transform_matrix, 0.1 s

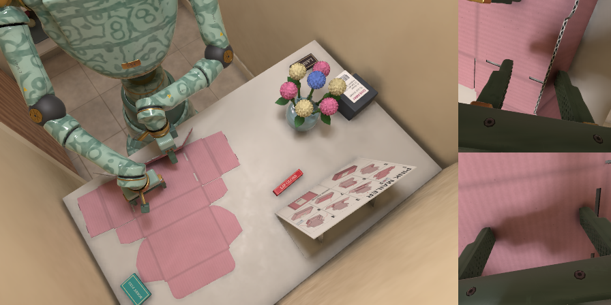R 504 -76 15, 1 0 -100, 24 -97 0, 100. L 413 33 70, 31 4 -95, -93 -17 -31, 50. Base. Camera 859 107 1148, -34 10 -94, 31 95 -1
right matrix: 0.969 0.245 0.014 0.504 0.245 -0.970 0.003 -0.076 0.014 0.000 -1.000 0.015; gripper: 0.100
left matrix: 0.172 -0.935 0.312 0.413 -0.985 -0.167 0.044 0.033 0.011 -0.314 -0.949 0.070; gripper: 0.050
base: 0.000 0.000 0.000

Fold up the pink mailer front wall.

right matrix: 0.969 0.247 0.016 0.504 0.247 -0.969 0.004 -0.076 0.016 0.000 -1.000 0.004
left matrix: 0.198 -0.951 0.239 0.378 -0.980 -0.195 0.036 0.030 0.012 -0.241 -0.970 0.091
